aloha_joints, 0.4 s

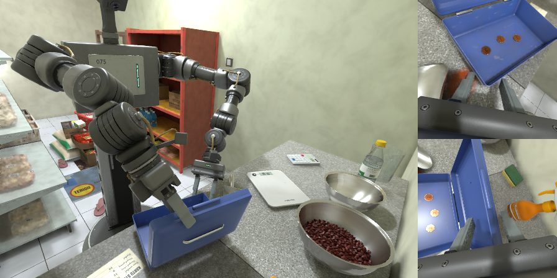R joints 99 1 -127 34 -32 32 -121, 815 -71 193, 43 39 -82, 90 -7 43, 50. L joints 87 31 -121 93 -14 -11 95, 632 109 37, 44 -53 -72, -77 -64 0, 48. Torso joints 790. Camera 1101 -234 507, -73 55 -40, 58 81 6
[1.510, 0.540, -2.106, 1.625, -0.242, -0.196, 1.665, 0.44, 1.720, 0.009, -2.224, 0.602, -0.561, 0.552, -2.109, 0.45, 0.790]

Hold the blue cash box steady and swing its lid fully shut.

[1.509, 0.538, -2.106, 1.620, -0.242, -0.195, 1.665, 0.43, 1.785, 0.137, -2.135, 0.943, -0.576, 0.307, -2.073, 0.32, 0.790]
